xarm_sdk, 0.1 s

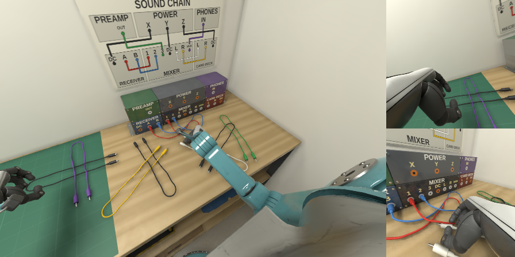R 548 -252 3, 54 29 -79, 47 -88 0, 4, tips 18 32 106, 18 59 108, 6 43 74. L 525 242 119, 38 -28 -88, -90 -32 -29, 12, tips 17 -28 107, 17 -66 108, 6 -44 74. Base. Head -31 45. Camera 150 -42 513, 61 -36 -71, -52 -86 0
right.set_servo_cartesian([548.4, -252.3, 2.7, -180.0, -38.1, 28.3])
right.set_gripper_position(38)
right.move_thumb(17.7, 31.7, 106.3)
right.move_index(18.2, 58.5, 107.9)
right.move_middle(6.3, 43.5, 74.2)
left.set_servo_cartesian([525.1, 241.9, 119.0, -161.8, -22.1, -77.6])
left.set_gripper_position(105)
left.move_thumb(17.5, -28.1, 106.7)
left.move_index(17.5, -66.2, 107.8)
left.move_middle(6.0, -43.6, 73.8)
base.move(0.0, 0.0, 0.0)
head.move(-31.0, 45.0)

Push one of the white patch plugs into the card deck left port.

right.set_servo_cartesian([548.3, -252.3, 1.8, -180.1, -38.1, 28.3])
right.set_gripper_position(39)
right.move_thumb(17.3, 29.6, 106.2)
right.move_index(19.2, 53.5, 107.9)
right.move_middle(6.2, 43.4, 74.7)
left.set_servo_cartesian([525.3, 241.6, 119.3, -161.8, -22.1, -77.6])
left.set_gripper_position(103)
left.move_thumb(16.7, -28.0, 106.7)
left.move_index(17.1, -66.4, 107.6)
left.move_middle(5.7, -43.9, 73.8)
base.move(0.0, -0.1, 0.0)
head.move(-30.9, 45.0)
